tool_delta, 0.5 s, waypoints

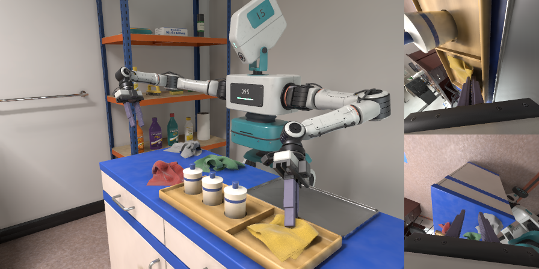R -309 278 1356, 30 87 -40, 64 13 76, 40. L 208 377 633, -19 67 -72, 58 67 46, 3. Base. Camera 404, 0 24 97, 100 1 0

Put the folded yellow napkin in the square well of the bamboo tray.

L500494499500500500515 B500500500
